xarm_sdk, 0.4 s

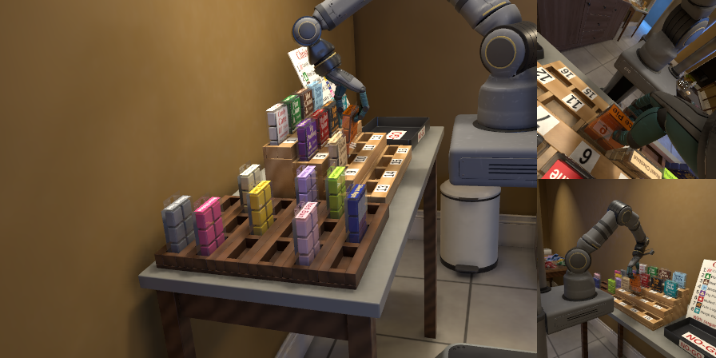R 404 17 963, 12 -10 -99, -99 3 -13, 19, tips 13 24 104, 18 56 105, 3 56 105. Base. Camera 128 1277 1259, 35 -88 -32, -94 -33 -10
arm.set_servo_cartesian([404.3, 16.9, 962.8, -172.7, -5.5, -92.3])
arm.set_gripper_position(199)
arm.move_thumb(12.7, 24.5, 104.3)
arm.move_index(18.1, 55.7, 105.3)
arm.move_middle(3.4, 56.2, 105.4)
base.move(0.0, 0.0, 0.0)

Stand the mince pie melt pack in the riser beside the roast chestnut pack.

arm.set_servo_cartesian([405.8, 15.7, 957.4, -174.5, -4.4, -93.3])
arm.set_gripper_position(45)
arm.move_thumb(13.8, 36.8, 100.9)
arm.move_index(17.7, 48.3, 103.1)
arm.move_middle(3.4, 51.8, 104.0)
base.move(0.0, 0.1, 0.0)
